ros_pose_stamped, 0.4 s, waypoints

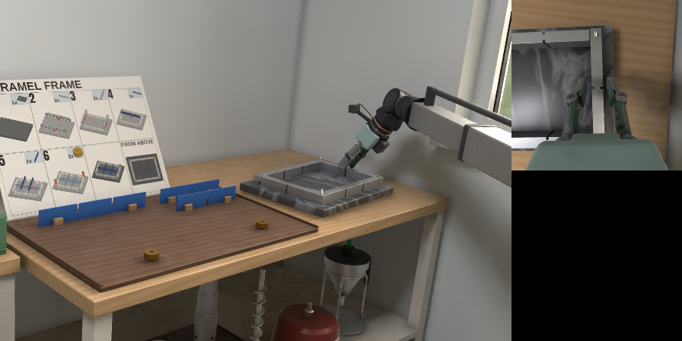R 961 -396 63, 57 6 -82, 10 -99 0, 34. Base. Camera -152 1133 521, 67 -70 -26, -70 -71 9
pose: {position: {x: 0.9615, y: -0.3964, z: 0.0629}, orientation: {x: -0.952, y: -0.049, z: -0.301, w: 0.017}}
gripper: {position: 0.0339}
base: {forward: 0.0000, left: 0.0000, turn_left: 0.000}

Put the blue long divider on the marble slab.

pose: {position: {x: 0.9726, y: -0.3121, z: 0.1115}, orientation: {x: -0.945, y: -0.129, z: -0.300, w: 0.010}}
gripper: {position: 0.0209}
base: {forward: 0.0000, left: 0.0006, turn_left: 0.000}
